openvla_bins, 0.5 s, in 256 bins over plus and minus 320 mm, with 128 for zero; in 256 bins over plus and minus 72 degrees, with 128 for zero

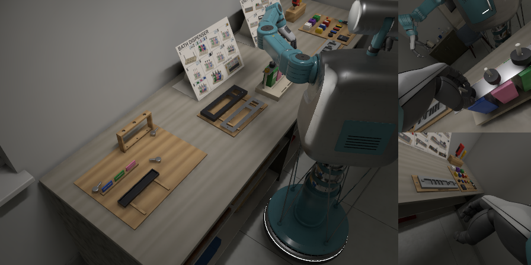R 929 -407 1682, -1 70 72, 13 -71 69, 35, tips 15 22 124, 24 72 125, 7 72 125. L 463 -438 1798, 0 70 71, -85 -37 36, 24, tips 15 -27 124, 24 -66 125, 5 -65 125. Base. Camera 1139, 1 -70 -72

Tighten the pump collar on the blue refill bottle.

128 128 128 128 128 128 94 128 128 128 128 128 128 128 128 128 128 128 128 128 108 108 73 127 140 132 129 122 130 128 121 130 128 128 128
